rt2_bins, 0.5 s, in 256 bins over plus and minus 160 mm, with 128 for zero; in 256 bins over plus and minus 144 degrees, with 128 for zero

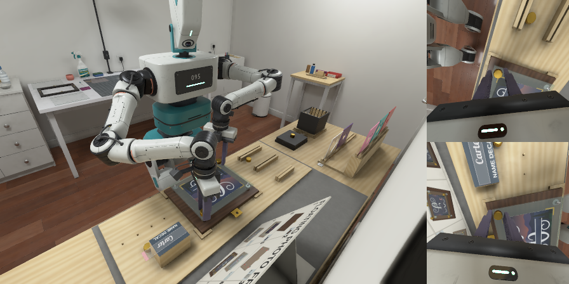R 518 -264 69, 0 0 -100, -93 36 0, 35. L 351 -40 68, 0 0 -100, 90 44 0, 34. Base. Camera 864 -563 626, -61 58 -53, 68 74 3

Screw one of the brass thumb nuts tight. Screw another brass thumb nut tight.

0 128 128 128 128 128 184 186 128 128 128 128 128 184 188 128 128 128
